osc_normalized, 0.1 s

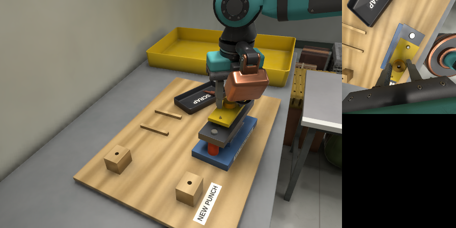R 675 74 142, 1 0 -100, -79 -61 -1, 40. Camera 511 548 480, 46 -65 -60, -84 -54 -6

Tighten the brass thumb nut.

[0.005, 0.001, -0.001, 0.009, -0.008, 0.314, 0.26]
